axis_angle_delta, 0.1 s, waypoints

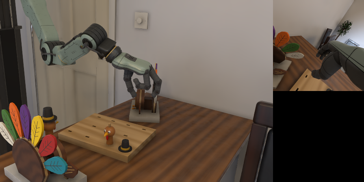R 744 -302 175, 21 17 -96, 98 -1 21, 57, tips 19 18 148, 31 94 150, 8 94 150, -14 48 79. Camera 925 -1183 477, -22 92 -32, 97 24 4

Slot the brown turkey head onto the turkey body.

position: -3.5 -6.3 -1.8; rotation: -0.38 -0.67 -0.64 10.4; gripper: 5.8; thumb: 0.0 0.0 0.0; index: 0.0 0.0 0.0; middle: 0.0 0.0 0.0; ring: 0.0 0.0 0.0
